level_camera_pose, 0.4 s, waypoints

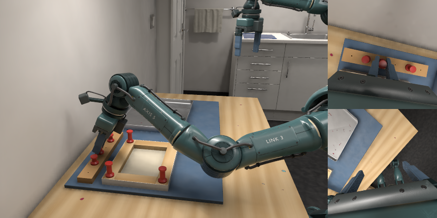R 319 193 1104, 0 100 0, 75 0 66, 110. L -189 403 730, -41 91 7, 16 -1 99, 18. Base. Camera 457, 0 36 93, 100 0 0
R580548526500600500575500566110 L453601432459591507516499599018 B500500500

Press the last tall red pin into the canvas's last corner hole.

L463587434458591506516500599000
